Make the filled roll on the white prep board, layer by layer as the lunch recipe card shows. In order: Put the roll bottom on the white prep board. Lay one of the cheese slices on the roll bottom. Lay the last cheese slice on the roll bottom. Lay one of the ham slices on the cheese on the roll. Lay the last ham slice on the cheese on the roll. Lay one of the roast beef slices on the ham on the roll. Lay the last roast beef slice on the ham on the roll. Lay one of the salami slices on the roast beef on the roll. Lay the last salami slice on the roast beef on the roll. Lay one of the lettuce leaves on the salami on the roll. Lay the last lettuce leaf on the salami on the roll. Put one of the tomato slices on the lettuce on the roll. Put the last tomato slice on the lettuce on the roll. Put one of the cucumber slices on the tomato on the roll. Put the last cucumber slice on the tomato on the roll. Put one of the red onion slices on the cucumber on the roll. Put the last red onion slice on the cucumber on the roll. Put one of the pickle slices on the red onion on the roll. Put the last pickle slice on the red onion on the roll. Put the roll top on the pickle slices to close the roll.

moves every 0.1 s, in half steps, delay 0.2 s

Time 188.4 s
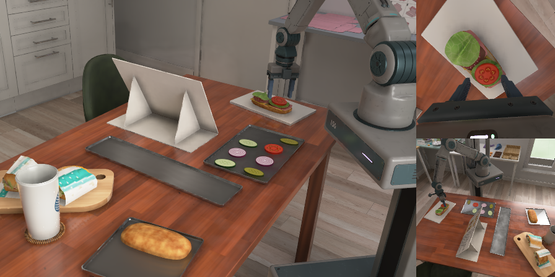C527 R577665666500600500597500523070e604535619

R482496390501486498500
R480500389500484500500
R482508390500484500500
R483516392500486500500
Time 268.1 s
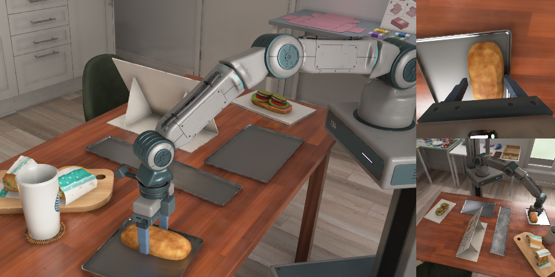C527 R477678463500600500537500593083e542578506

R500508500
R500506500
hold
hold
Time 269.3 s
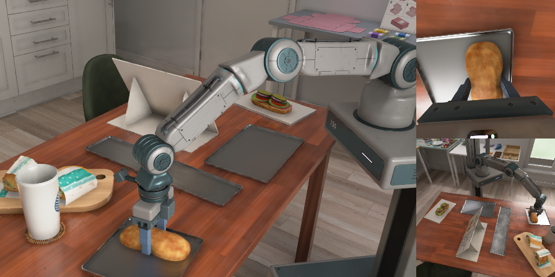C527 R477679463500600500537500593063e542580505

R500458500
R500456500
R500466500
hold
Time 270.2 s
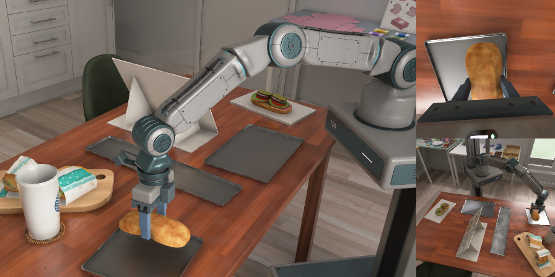C527 R477669463500600500537500593063e543572506

R517482529
R535480557
R549484579
R556486594e512412565
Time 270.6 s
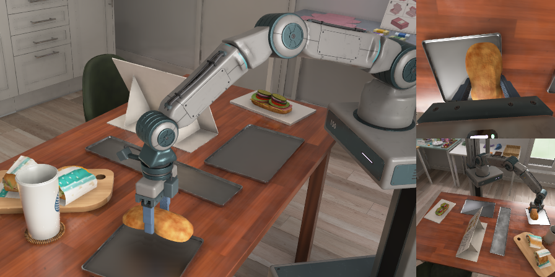C527 R479666467500600500537500593063e543567508

R557486596500502500500
R557488598500504500500
R559486598501506498500
R556488600501506498500
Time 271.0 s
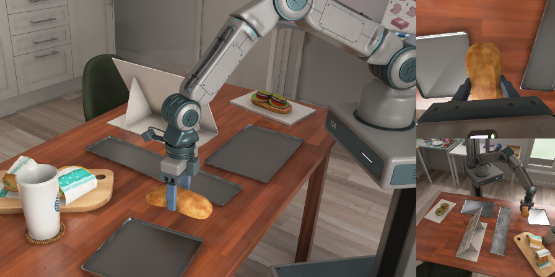C527 R491664487499600500538500593063e546549520

R554488599501506498500
R554488599501506498500
R554488599500506500500
R552488601500506500500
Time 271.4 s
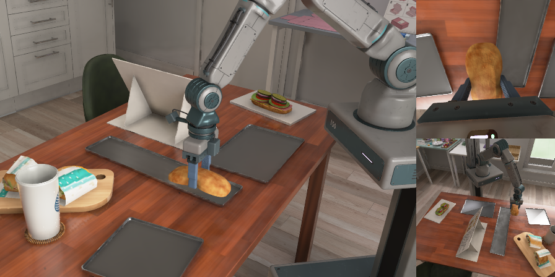C527 R503661508500600500542500591063e551536532

R552488601501506498500
R549490602501506498500
R549490602500506500500
R549490602500506500500
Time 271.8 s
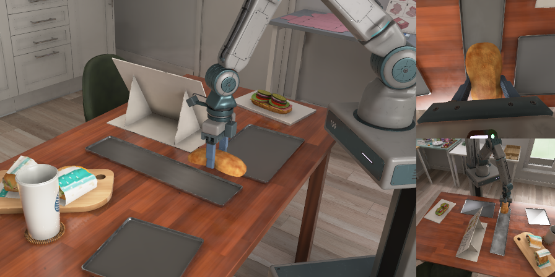C527 R515659529500600500546500589063e557527543

R549490602500506500500
R547492604500508500500
R547492604502508499500e532484566
R545492603502506499500e536486568
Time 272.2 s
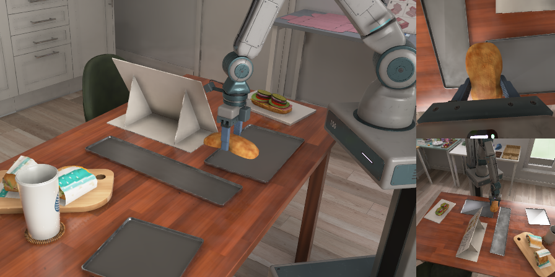C527 R525657551500600499550501587063e564521556

R545492603500506500500e539488564
R544492605500506500500
R544492607500506500500
R544494605500506500500
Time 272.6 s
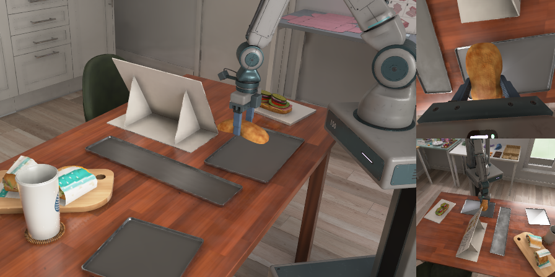C527 R535656573500600500554500584063e571518570

R543494604500506500500
R540494606500506500500
R540496608501506498500
R540496608502506501500
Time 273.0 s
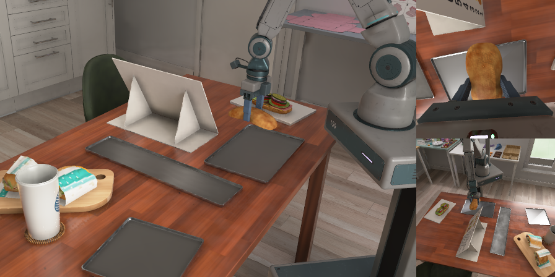C527 R545654595500600499557501582063e581517583

R540496606502506501500
R538496607500508500500
R535496609500506500500
R535498609500506500500e544522553
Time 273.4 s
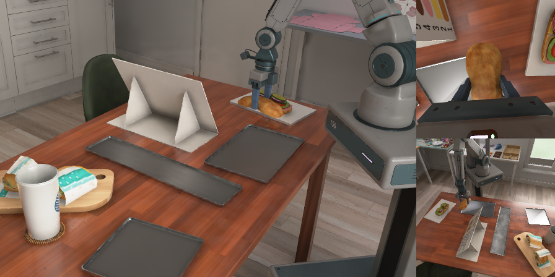C527 R554653618500600500561500579063e590518595

R536500607502506501500e540524550
R535502609502506501500e537528547
R533502608500506500500e533532546
R533502608500506500500e531538546
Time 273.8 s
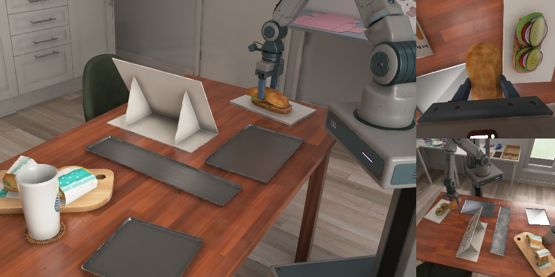C527 R560653638500600500564500577063e600523607

R533506608e527542545
R530520599e521550547
R523534585e515554545
R515542552e503548534
